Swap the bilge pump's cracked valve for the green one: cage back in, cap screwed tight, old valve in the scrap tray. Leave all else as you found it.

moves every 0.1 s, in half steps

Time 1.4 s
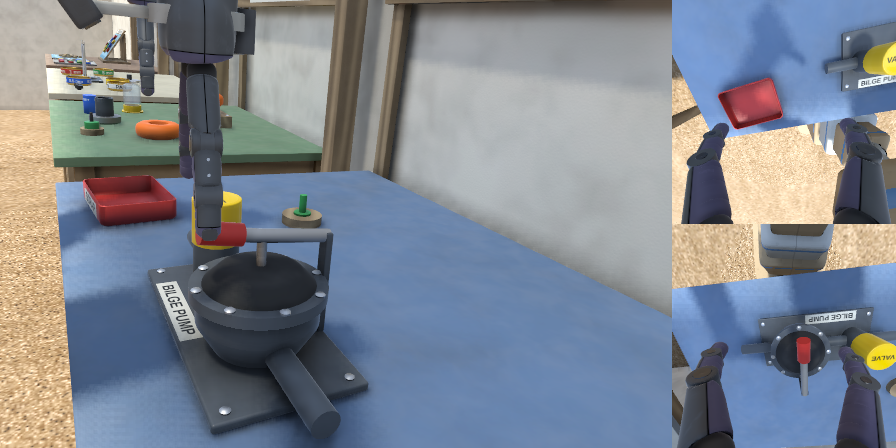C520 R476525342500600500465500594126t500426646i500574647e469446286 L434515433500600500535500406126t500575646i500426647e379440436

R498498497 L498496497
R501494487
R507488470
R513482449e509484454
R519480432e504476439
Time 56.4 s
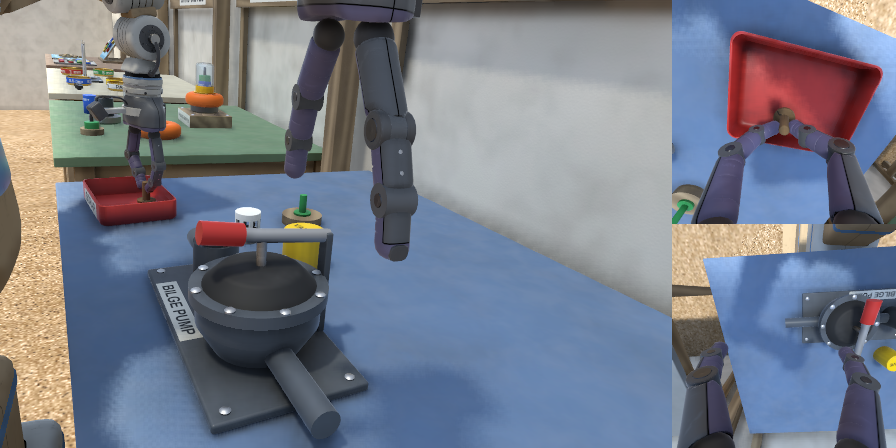C520 R503517321500600500461500592126t500426646i500574647e486440268 L425560454500600500424500565007t500513646i500488646e381475478

hold
hold
Lt500495498i500508497
L499498498500504500500t500501500i500501500
L499498498500506500500t500502500i500498500
L499496498500506500500t500504500i500496500
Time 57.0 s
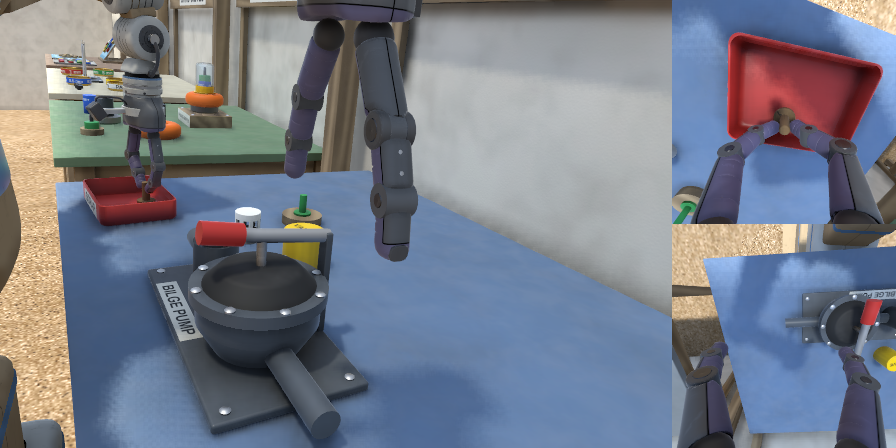C520 R503517321500600500461500592126t500426646i500574647e486440268 L425560454500600500426500567010t500515646i500487647e381475478

Lt500507500i500492500
L499492498t500507500i500492500
L498480497t500504500
L501466497i500498500
L511454498
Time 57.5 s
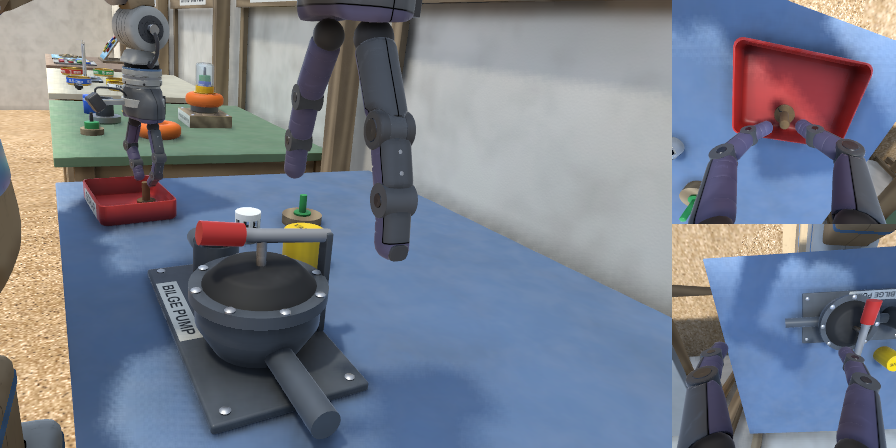C520 R503517321500600500461500592126t500426646i500574647e486440268 L426555454500600500427500568026t500522646i500479646e380474477

L527448497500498500500
L551454499e543454482
L574462498e565450476
L591470498
L598474498500498500500
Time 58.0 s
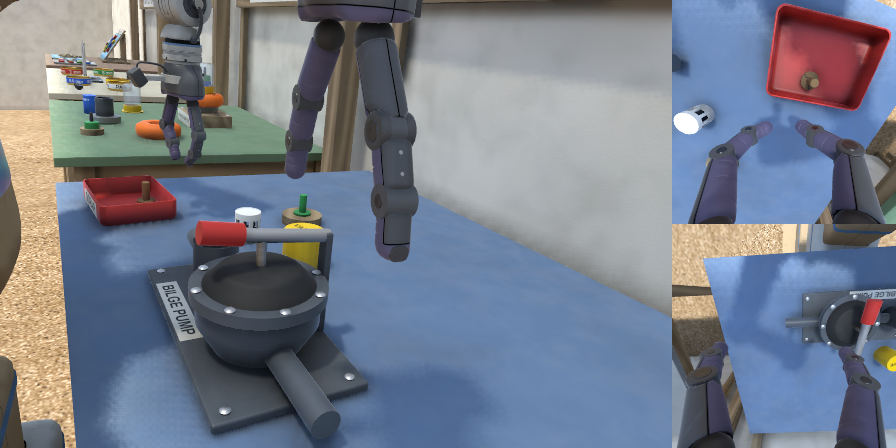C520 R503517321500600500461500592126t500426646i500574647e486440268 L443546454499600500426499567026t500522646i500479646e393463472

L599480500
L603484499501498497500
L603490499
L604494501e590494448
L602498500e589500442
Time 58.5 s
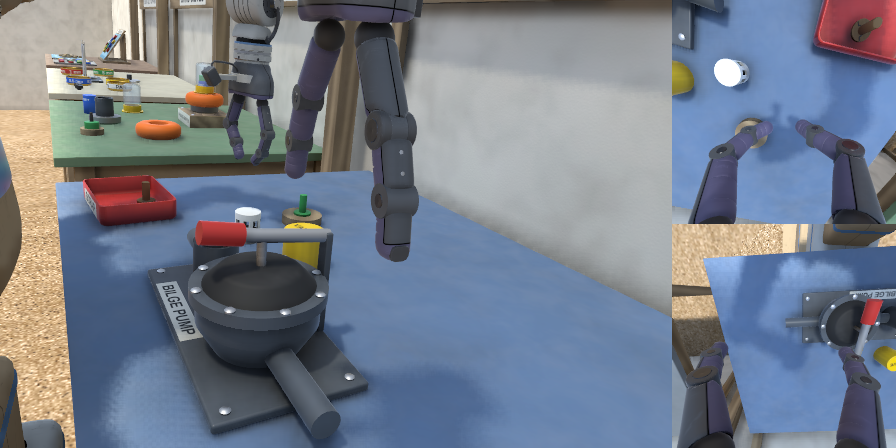C520 R503517321500600500461500592126t500426646i500574647e486440268 L471543454499600499425500566026t500522646i500479646e416460462

L600502501501498497500
L593512501
L581520501502498499500
L555528501
L532532499
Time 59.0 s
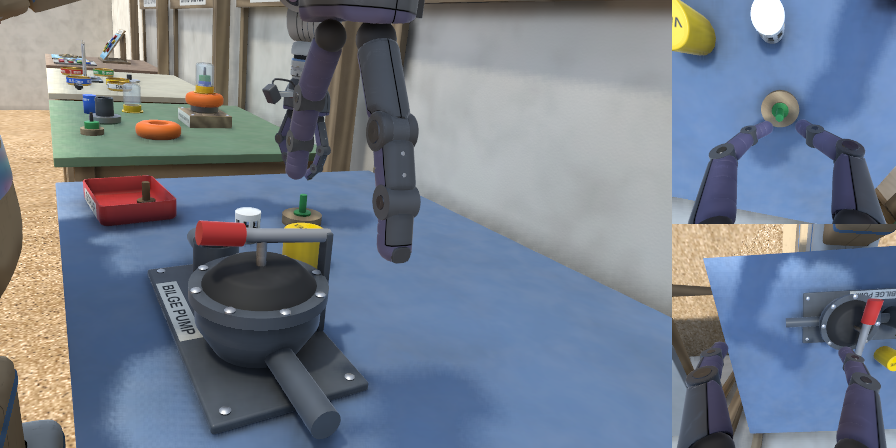C520 R503517321500600500461500592126t500426646i500574647e486440268 L492548455499600499424500566026t500522646i500479646e437466447

L510522501
hold
hold
L497496499
hold
L499500498
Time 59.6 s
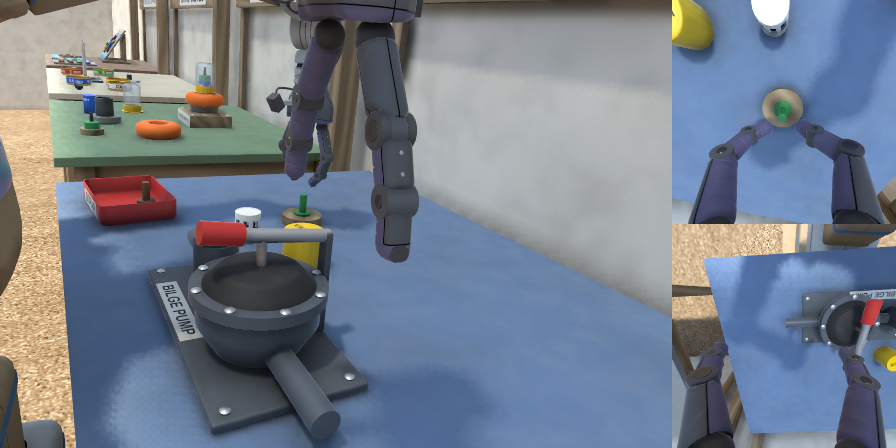C520 R503517321500600500461500592126t500426646i500574647e486440268 L493550455500600500424500565026t500522646i500479646e439468446

L501514497
L502530496
L501538497
L497538499
L497522499
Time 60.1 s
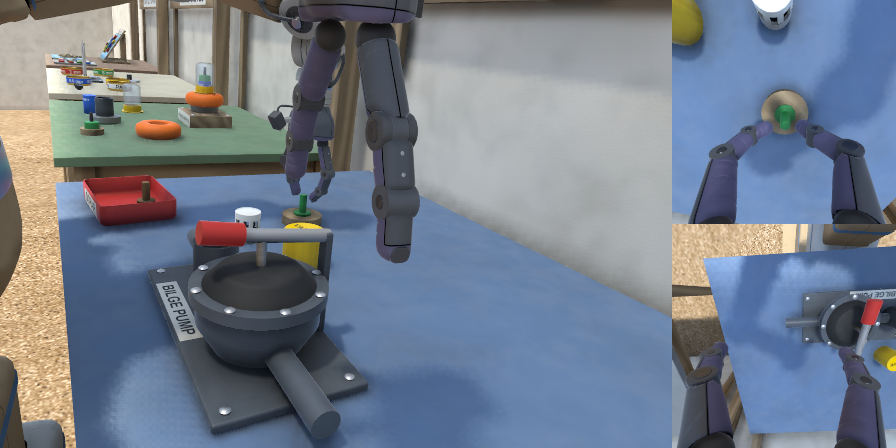C520 R503517321500600500461500592126t500426646i500574647e486440268 L494558455499600500424500565026t500522646i500479646e440473447

hold
hold
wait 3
L496498500
L494498501
hold
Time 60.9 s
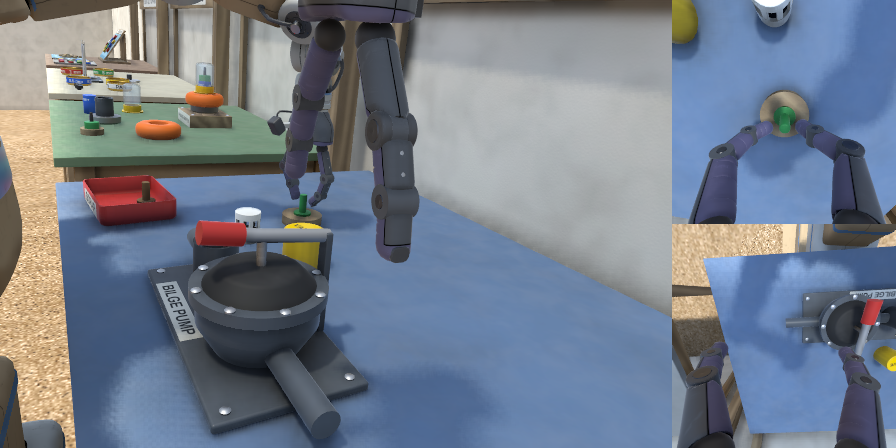C520 R503517321500600500461500592126t500426646i500574647e486440268 L493559455500600500424500565026t500522646i500479646e440473447

hold
hold
Lt500496500i500505500
hold
L496498498t500496500
Lt500496500i500505500
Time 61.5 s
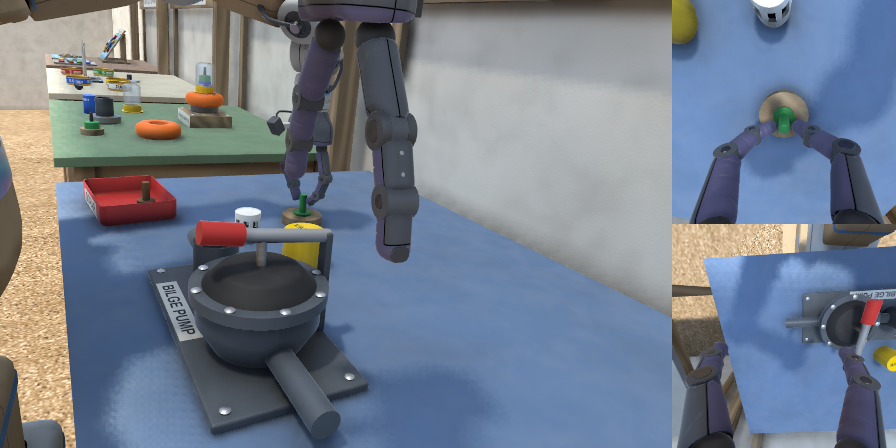C520 R503517321500600500461500592126t500426646i500574647e486440268 L493559455500600500424500565017t500517646i500484646e440473447

Lt500496500i500505500
Lt500496500i500505500
Lt500496500i500505500
Lt500499500i500503499
Lt500495498i500509496
Lt500491496i500514493
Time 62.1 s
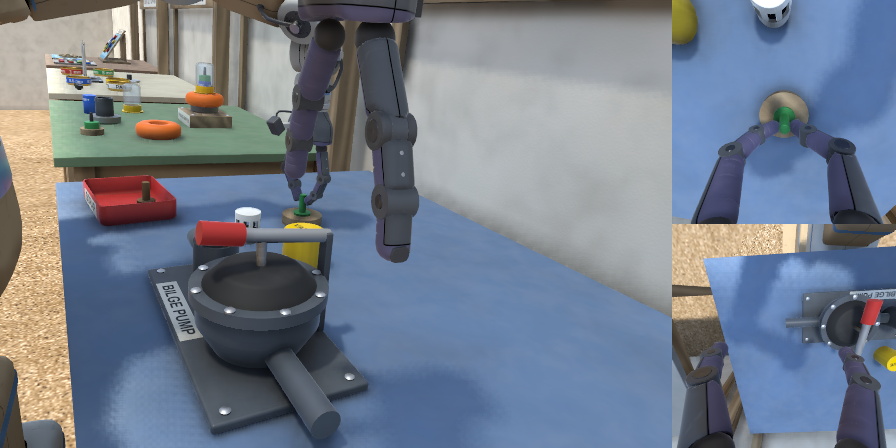C520 R503517321500600500461500592126t500426646i500574647e486440268 L493559455500600500424500565009t500514646i500488647e440473447

Lt500489495i500515493
Lt500489495i500515493
hold
hold
L497482499
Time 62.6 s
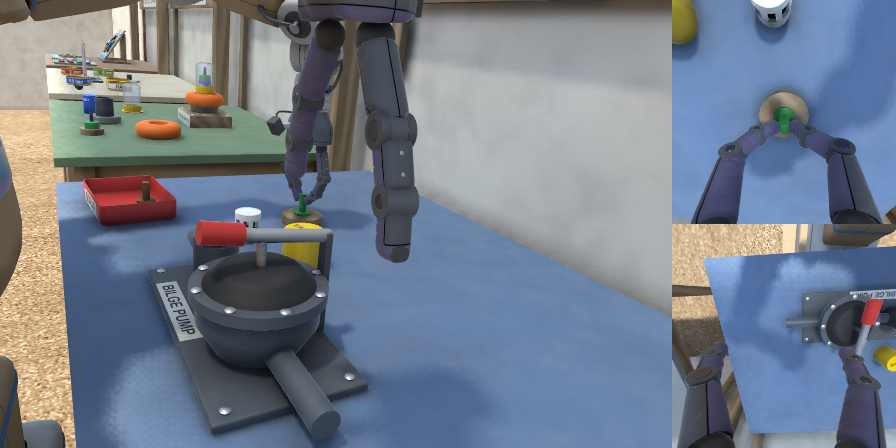C520 R503517321500600500461500592126t500426646i500574647e486440268 L493559455500600500424500565007t500513645i500489646e440473447

L495464496
L491450482
L483446466
L476446442
L469452423
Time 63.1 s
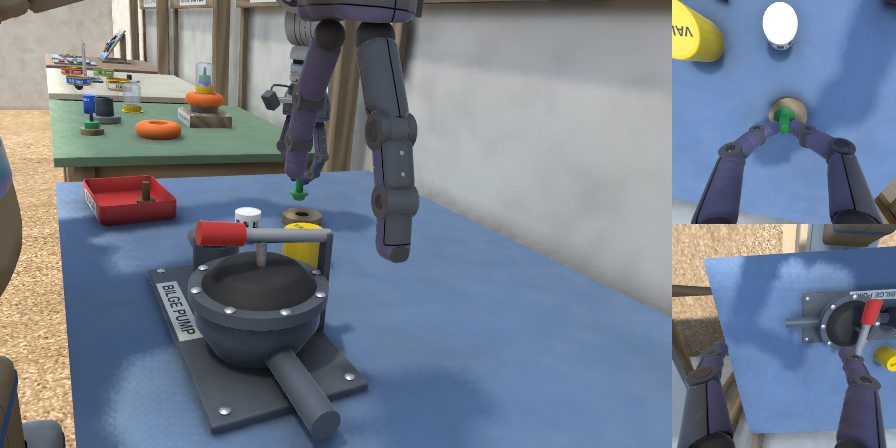C520 R503517321500600500461500592126t500426646i500574647e486440268 L492549450500600500424500565007t500513645i500489646e437466447

L466456411e482458490
L463460407e485458483
L461466404e489462479
L461470404e493466474
L460472402e498472471
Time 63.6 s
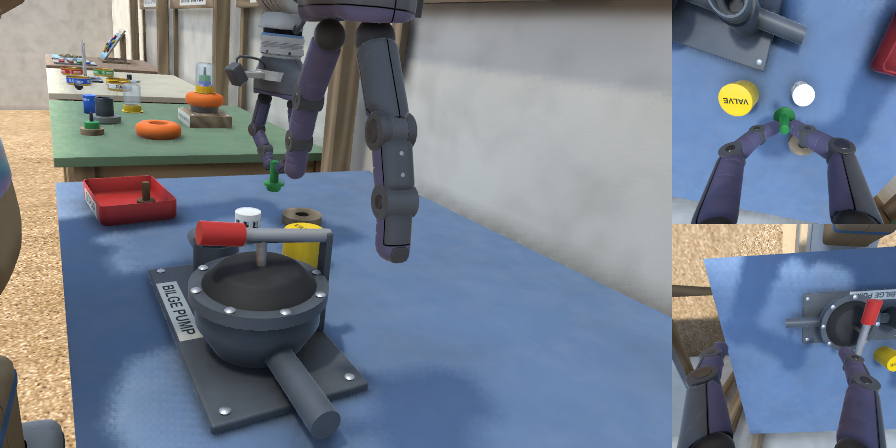C520 R503517321500600500461500592126t500426646i500574647e486440268 L482538424500600501424500565007t500513645i500489646e432455444

L460476402e504480472
L462482401e509486469
L462486401
L462494406
L468504419
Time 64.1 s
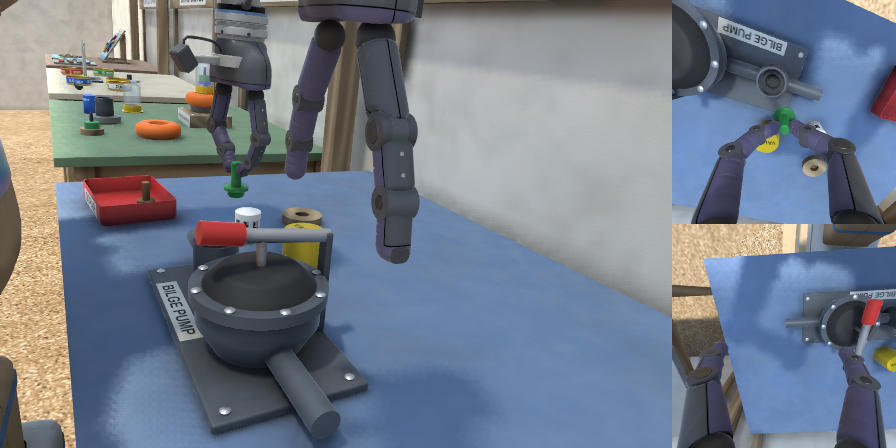C520 R503517321500600500461500592126t500426646i500574647e486440268 L474534401500600501424500565007t500513645i500489646e434451435

L476516442
L485524465
L492518484
hold
hold
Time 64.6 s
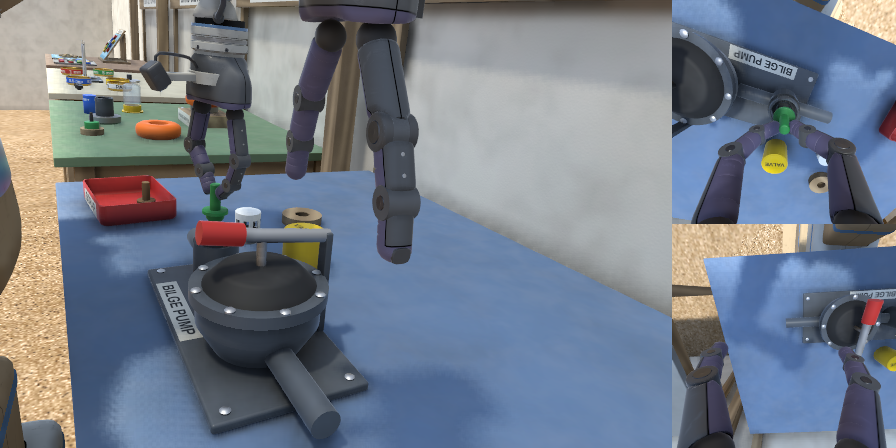C520 R503517321500600500461500592126t500426646i500574647e486440268 L470539389500600500424500565007t500513645i500489646e438453431

hold
hold
hold
L499498503
hold
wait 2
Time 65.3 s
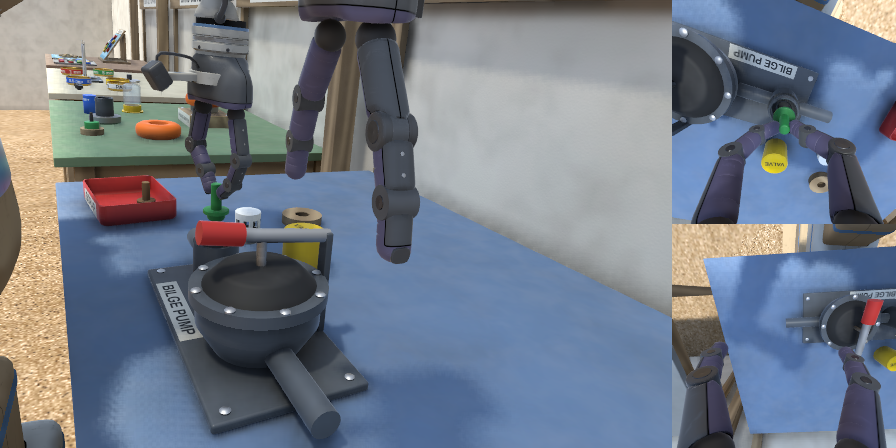C520 R503517321500600500461500592126t500426646i500574647e486440268 L470539390500600500424500565007t500513645i500489646e438453431

L498510501
L498522501
L498528501
L497526499
L497520499
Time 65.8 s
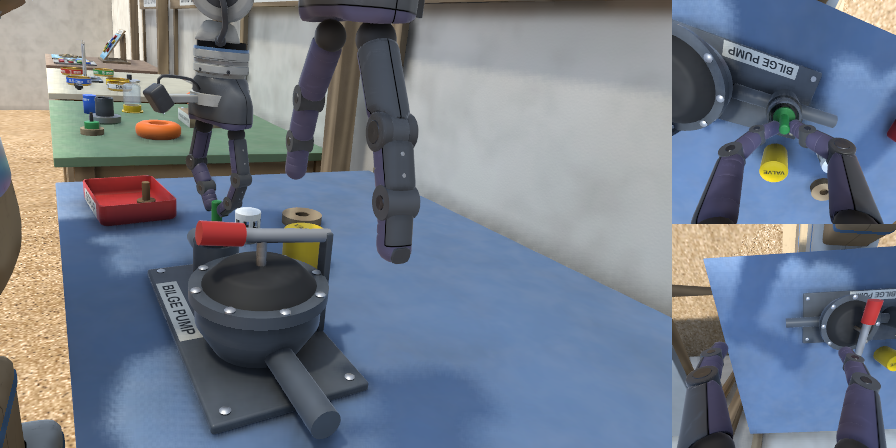C520 R503517321500600500461500592126t500426646i500574647e486440268 L470544390499600500424500565007t500513645i500489646e440456432

L497514499
L497512502
L497510502
L498506501
hold
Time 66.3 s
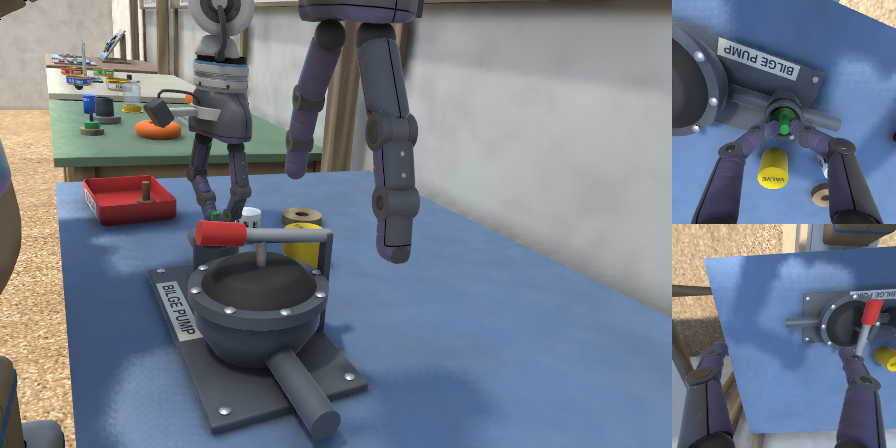C520 R503517321500600500461500592126t500426646i500574647e486440268 L470548390499600500424500565007t500513645i500489646e441459432

L497498499
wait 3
Lt500495498i500508497
L498498501500504500500t500501500i500501500
L498498501500506500500t500502500i500498500
L496498500500506500500t500504500i500496500
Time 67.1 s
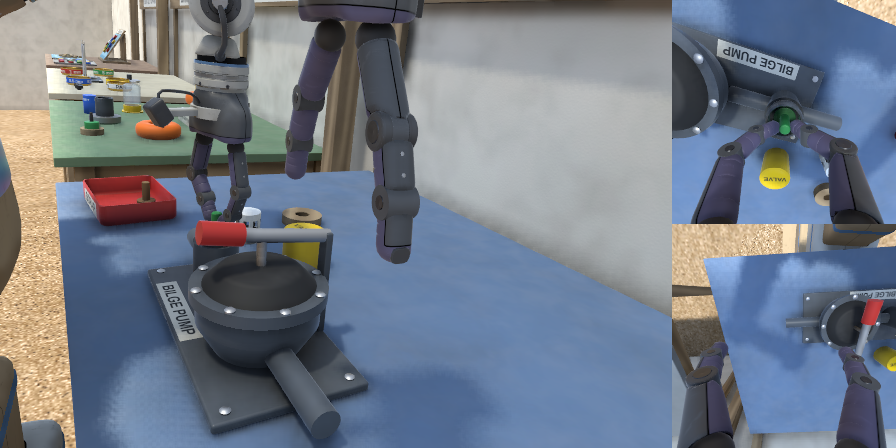C520 R503517321500600500461500592126t500426646i500574647e486440268 L470548390499600500426500567010t500515646i500488646e441459432

L496496500t500510500i500488500
L497492499t500521500i500477500
L498478501t500517500i500481500
L498462504t500510500i500488500
L499452517500498500500e475470506
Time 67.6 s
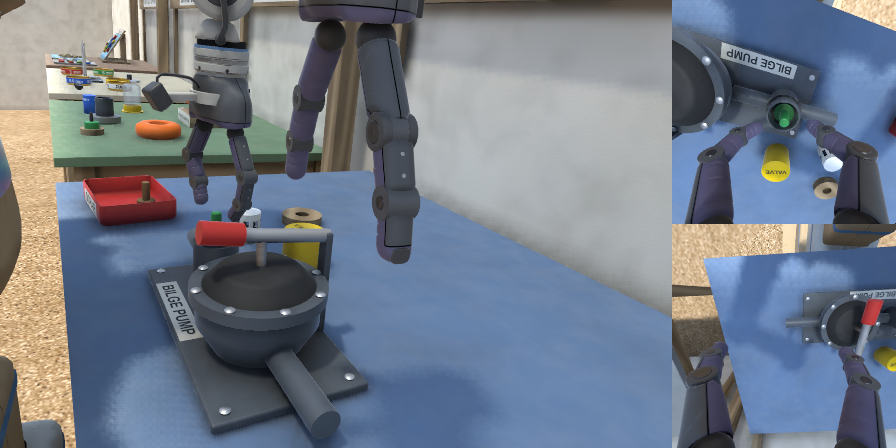C520 R503517321500600500461500592126t500426646i500574647e486440268 L470542390500600500427500568052t500535646i500466646e440456432

L502452537
L505468568500498500500
L505486596
L507508609500498500500
L508522611502496499500
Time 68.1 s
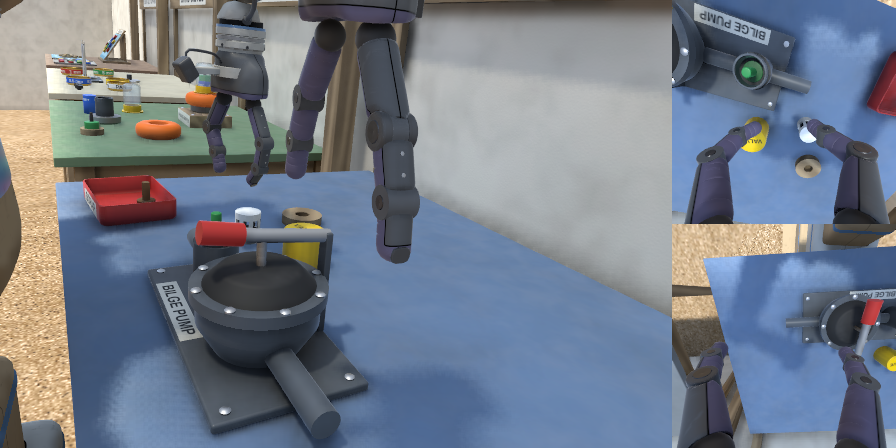C520 R503517321500600500461500592126t500426646i500574647e486440268 L472538409499600499426500567053t500535646i500466646e431454443

L505536603
L505546591502498499500e488528541
L502550560
L501548532502498499500
L500530512
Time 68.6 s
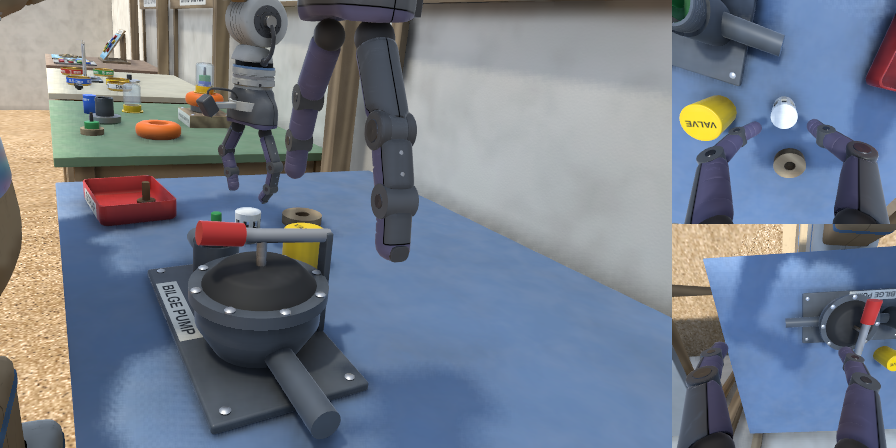C520 R503517321500600500461500592126t500426646i500574647e486440268 L473551429499600500424500565053t500535646i500466646e428461453

hold
hold
hold
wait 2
L498498497
hold
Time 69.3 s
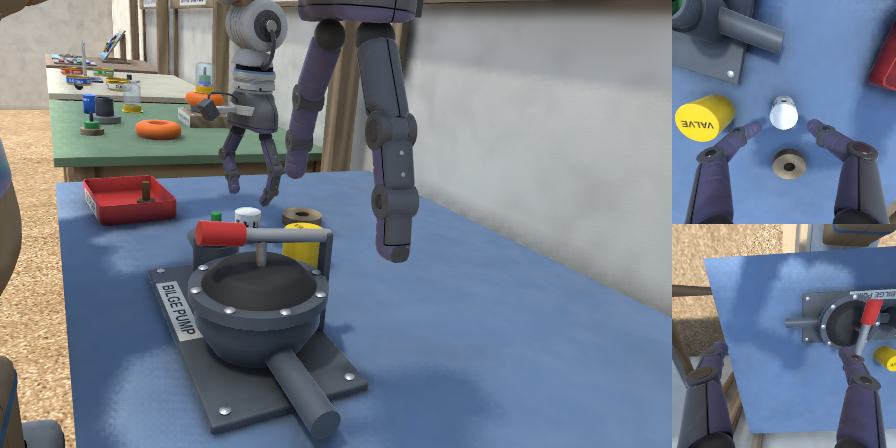C520 R503517321500600500461500592126t500426646i500574647e486440268 L473552429500600500424500565053t500535646i500466646e429462454

hold
hold
L497514499
L498532501
L498540501
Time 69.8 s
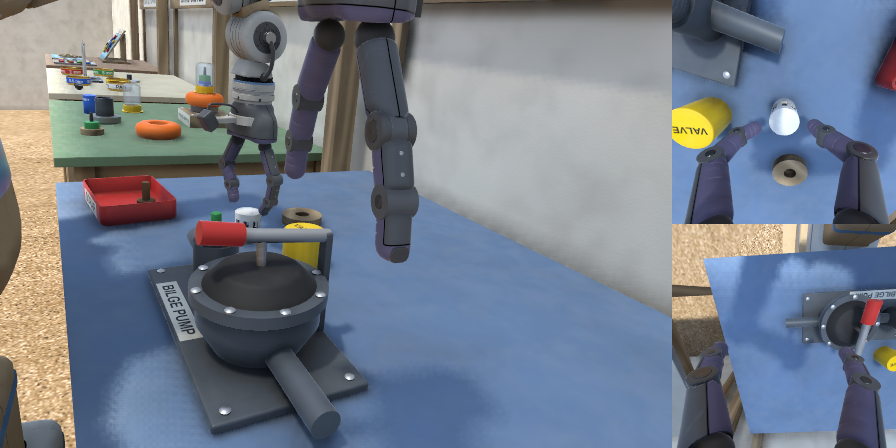C520 R503517321500600500461500592126t500426646i500574647e486440268 L473556429500600500424500565053t500535646i500466646e430464454

L498536501
L497524499
hold
hold
hold
Lt500495500i500505500
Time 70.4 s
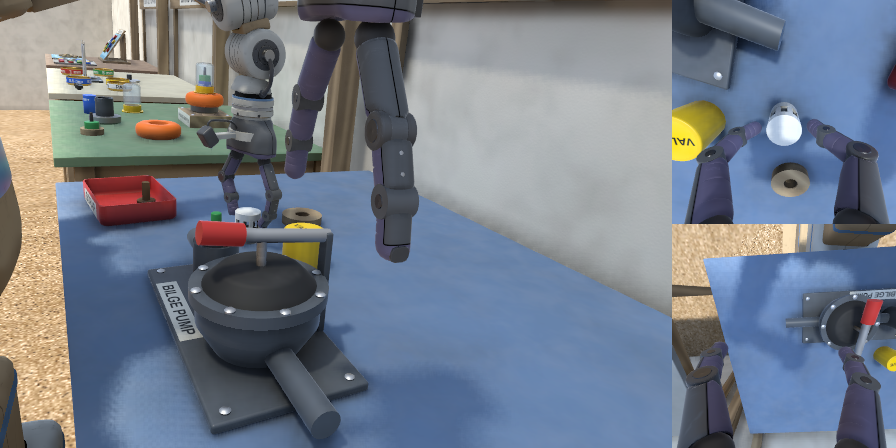C520 R503517321500600500461500592126t500426646i500574647e486440268 L473561429500600500424500565053t500535646i500466646e431467455

hold
Lt500495500i500505500
Lt500495500i500505500
Lt500495500i500505500
Lt500495500i500505500
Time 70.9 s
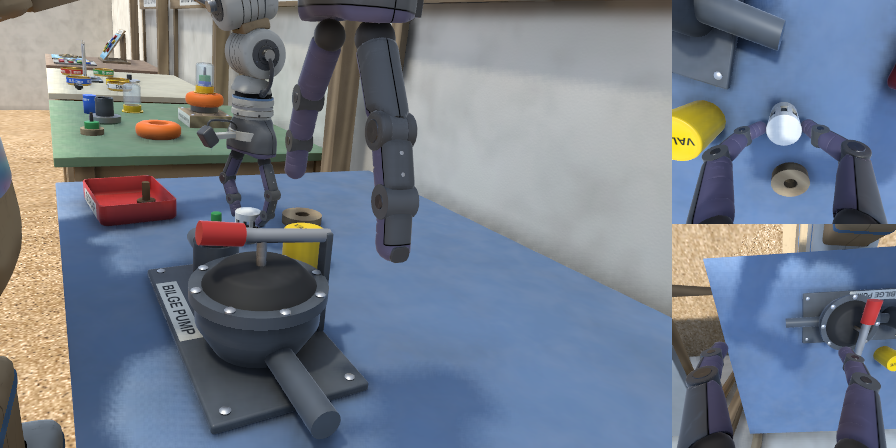C520 R503517321500600500461500592126t500426646i500574647e486440268 L473561429500600500424500565038t500527646i500473647e431467455

Lt500495500i500505500
Lt500495499i500508498
Lt500490497i500516495
Lt500485494i500524491
Li500523492
Lt500484495i500524492
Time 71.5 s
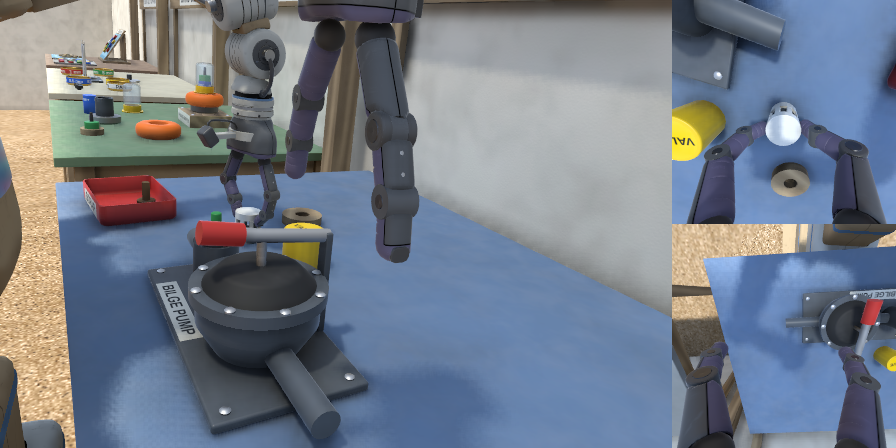C520 R503517321500600500461500592126t500426646i500574647e486440268 L473561429500600500424500565033t500525646i500475646e431467455

Lt500485495
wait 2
L497482499
L498464497
L498444485
L496434472e493460478
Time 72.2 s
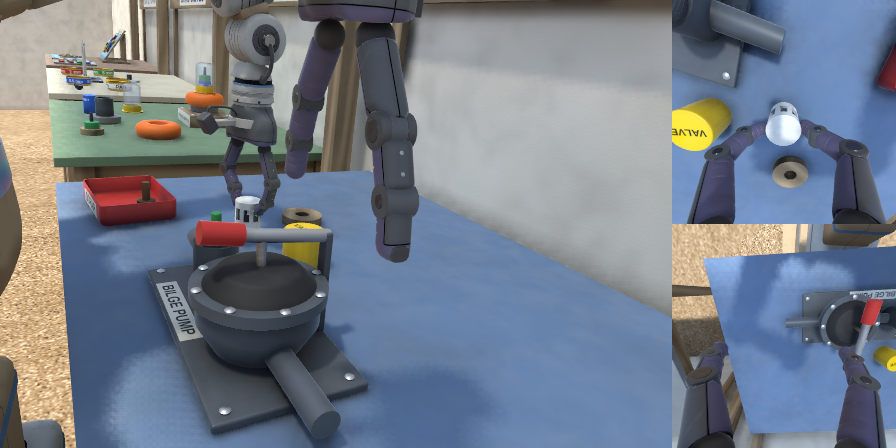C520 R503517321500600500461500592126t500426646i500574647e486440268 L473554428500600500424500565033t500525646i500475646e430464454

L494426452e497454469
L492424434e502454461
L489430422e506460454
L489438418e508462448
L490446412e504458439
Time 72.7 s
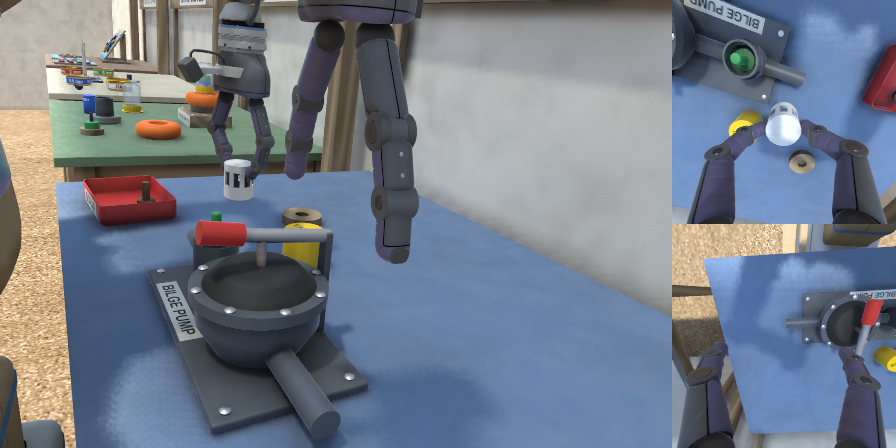C520 R503517321500600500461500592126t500426646i500574647e486440268 L472536411500600501424500565033t500525646i500475646e430452444

L490452408e506460435
L488470413e513478442
L490486424e518492453
L493508450
L495522473
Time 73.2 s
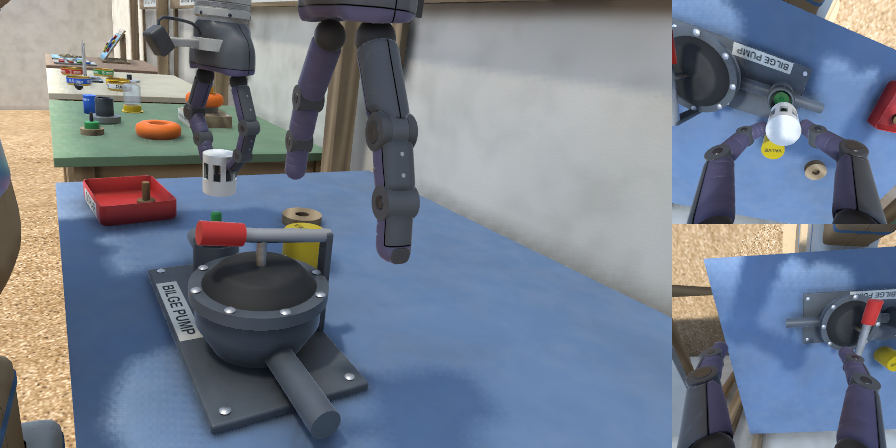C520 R503517321500600500461500592126t500426646i500574647e486440268 L470531391500600501424499565033t500525645i500475646e433446430

L495518489
hold
L497498499
hold
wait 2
L497498502
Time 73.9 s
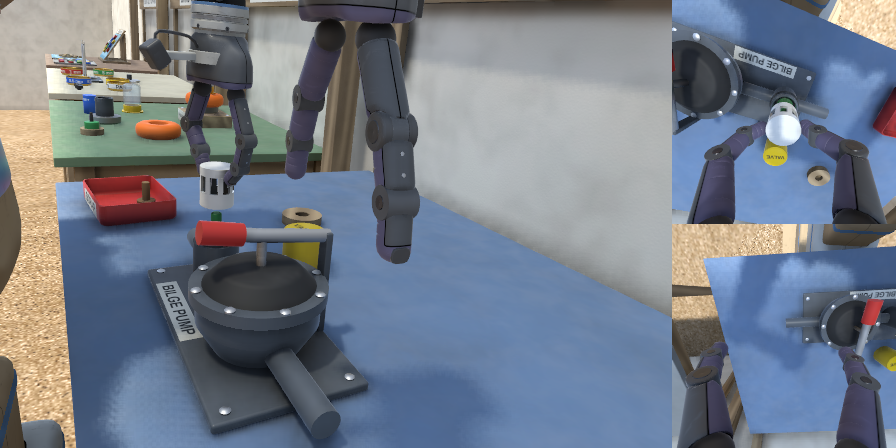C520 R503517321500600500461500592126t500426646i500574647e486440268 L470533389500600500424500565033t500525646i500475646e434448429

L498498504
hold
hold
hold
L496516500
L496532500
